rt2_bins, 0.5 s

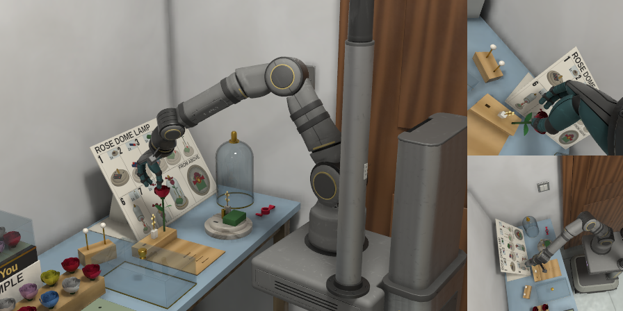R 560 106 190, -4 -17 -98, 100 -2 -3, 28, tips 13 19 104, 20 60 105, 5 60 105. Base. Camera -621 1214 867, 59 -73 -35, -78 -63 -2

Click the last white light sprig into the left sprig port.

0 129 131 82 125 131 144 166 128 128 128 128 128 128 128 128 128 128 128 128
